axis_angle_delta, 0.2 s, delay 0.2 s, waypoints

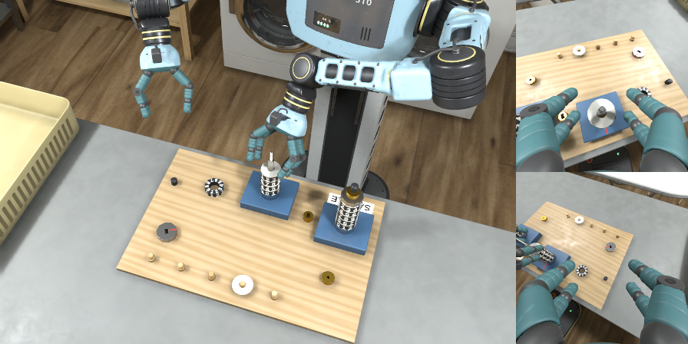R 483 -263 249, 54 38 -76, 57 -82 0, 71, tips 19 -44 131, 19 44 131, -19 44 131, -19 -44 131. L 454 -29 155, 64 -11 -76, -16 -99 0, 65, tips 19 41 131, 19 -41 131, -19 -39 131, -19 40 131. Camera 1116 266 1111, -53 -26 -81, -44 90 0

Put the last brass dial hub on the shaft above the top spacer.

right position: 0.0 0.0 0.0; rotation: -0.77 -0.19 -0.62 0.2; gripper: 7.2; thumb: 0.0 0.0 0.0; index: 0.0 0.0 0.0; middle: 0.0 0.0 0.0; ring: 0.0 0.0 0.0
left position: -5.7 4.3 1.3; rotation: 0.02 0.39 0.92 13.6; gripper: 6.6; thumb: 0.0 0.0 0.0; index: 0.0 0.0 0.0; middle: 0.0 0.0 0.0; ring: 0.0 0.1 0.0
